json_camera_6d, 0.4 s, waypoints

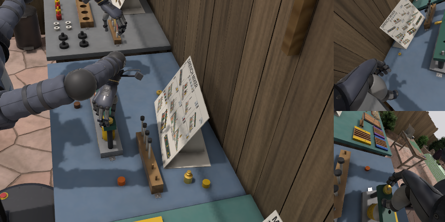R -220 29 1421, -5 76 64, -35 59 -73, 46, tips 15 17 124, 24 77 125, 6 77 125, -10 40 66, -21 39 60. L -261 -392 1808, -6 77 64, -92 -29 26, 58, tips 15 -10 124, 21 -83 126, 4 -83 126, -13 -83 122, -27 -85 109. Base. Camera 1129, 5 -76 -64
{"right": {"position": [-0.220, 0.029, 1.421], "rotation": [0.936, 0.262, -0.234, -0.347, 0.589, -0.730], "gripper": 0.046, "thumb": [0.015, 0.017, 0.124], "index": [0.024, 0.077, 0.125], "middle": [0.006, 0.077, 0.125], "ring": [-0.010, 0.040, 0.066], "little": [-0.021, 0.039, 0.060]}, "left": {"position": [-0.261, -0.392, 1.808], "rotation": [-0.386, 0.575, -0.722, -0.921, -0.288, 0.263], "gripper": 0.058, "thumb": [0.015, -0.010, 0.124], "index": [0.021, -0.083, 0.126], "middle": [0.004, -0.083, 0.126], "ring": [-0.013, -0.083, 0.122], "little": [-0.027, -0.085, 0.109]}, "base": [0.000, 0.000, 0.000]}

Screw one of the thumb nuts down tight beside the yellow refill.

{"right": {"position": [-0.219, 0.013, 1.407], "rotation": [0.936, 0.262, -0.234, -0.347, 0.590, -0.729], "gripper": 0.046, "thumb": [0.015, 0.016, 0.124], "index": [0.023, 0.078, 0.125], "middle": [0.006, 0.077, 0.125], "ring": [-0.010, 0.040, 0.066], "little": [-0.021, 0.039, 0.059]}, "left": {"position": [-0.261, -0.392, 1.808], "rotation": [-0.386, 0.575, -0.722, -0.921, -0.288, 0.263], "gripper": 0.058, "thumb": [0.015, -0.010, 0.124], "index": [0.021, -0.083, 0.126], "middle": [0.004, -0.084, 0.126], "ring": [-0.013, -0.084, 0.122], "little": [-0.027, -0.086, 0.109]}, "base": [0.000, 0.000, 0.001]}
